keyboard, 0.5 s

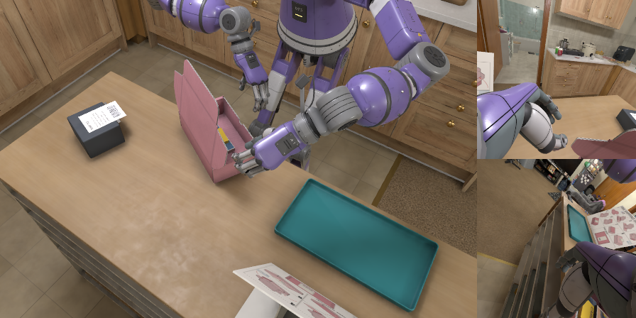R 41 784 854, -13 99 -5, 60 4 -80, 83, tips 15 -3 125, 21 95 126, 4 95 126, -13 97 121. L 12 646 527, -56 72 41, 59 0 81, 27, tips 15 -26 124, 21 -68 125, 4 -68 125, -12 -69 122. Base. Camera 864, 0 79 62, 100 0 0

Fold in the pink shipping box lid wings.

R> d1 f38 s60 k6 q5 j11
